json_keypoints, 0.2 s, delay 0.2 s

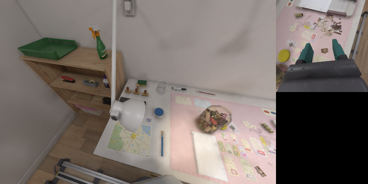R 626 124 163, 81 5 -58, 6 -100 0, 58. Base. Camera -30 247 679, 12 65 -75, 98 -19 0
{"arm": {"points": [528.2, 118.1, 233.4, 623.1, 163.2, 163.5, 628.0, 85.3, 163.5]}, "base": [0.0, 0.0, 0.000]}

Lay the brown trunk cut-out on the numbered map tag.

{"arm": {"points": [527.1, 118.1, 189.6, 622.8, 163.1, 120.9, 627.7, 85.3, 120.9]}, "base": [0.1, -0.1, 0.000]}
